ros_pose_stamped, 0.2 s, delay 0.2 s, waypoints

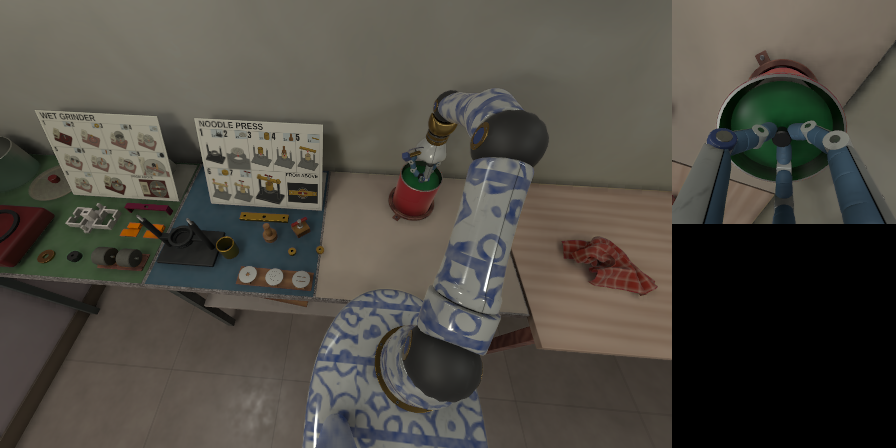R 629 -74 147, 0 0 -100, 100 -3 0, 15, tips 0 -17 145, 12 7 145, -13 8 145. Base. Head 5 58. Camera 5 158 796, 53 5 -85, 9 -100 0
pose: {position: {x: 0.6289, y: -0.0738, z: 0.1473}, orientation: {x: -0.717, y: -0.697, z: -0.001, w: 0.001}}
gripper: {position: 0.0146}
thumb: {thumb_x: 0.0000, thumb_y: -0.0174, thumb_z: 0.1450}
index: {index_x: 0.0116, index_y: 0.0067, index_z: 0.1453}
middle: {middle_x: -0.0130, middle_y: 0.0076, middle_z: 0.1450}
base: {forward: 0.0000, left: 0.0000, turn_left: 0.000}
head: {pan: 0.089, tilt: 1.011}

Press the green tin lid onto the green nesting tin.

pose: {position: {x: 0.6287, y: -0.0738, z: 0.1343}, orientation: {x: -0.717, y: -0.697, z: 0.001, w: 0.004}}
gripper: {position: 0.0151}
thumb: {thumb_x: 0.0000, thumb_y: 0.0069, thumb_z: 0.1313}
index: {index_x: -0.0191, index_y: -0.0111, index_z: 0.1217}
middle: {middle_x: 0.0156, middle_y: -0.0092, middle_z: 0.1226}
base: {forward: 0.0000, left: -0.0007, turn_left: 0.000}
